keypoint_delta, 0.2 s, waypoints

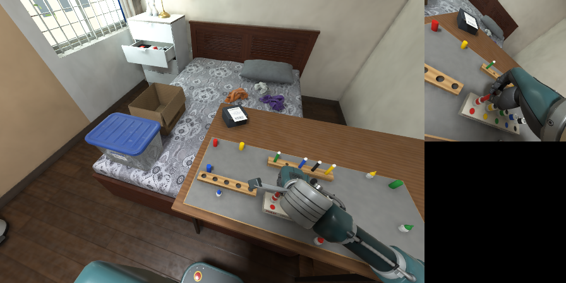R 230 504 239, 11 99 9, 37 -12 92, 1, tips 15 39 124, 23 51 124, 5 58 125, -10 43 56, -22 42 50. Base. Camera 1445, 0 75 66, 100 0 0

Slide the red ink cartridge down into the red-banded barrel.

R500527498502500504498501495t499515495i499497499m500486494r500500500l500500500 B500500500
